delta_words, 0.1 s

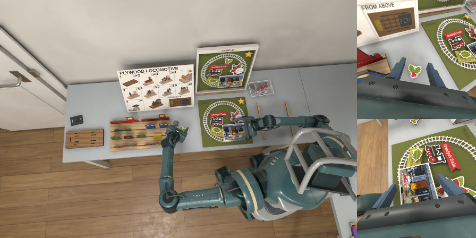R 332 1353 346, -70 71 -4, -8 -1 100, 107. L 12 1334 363, 34 71 62, 87 1 -49, 55. Base. Camera 1398, -1 96 29, 100 1 0

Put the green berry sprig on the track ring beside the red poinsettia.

R right 36 up 23 away 26 cw 6 L right 6 down 9 near 2 tipaway 0 B500500500
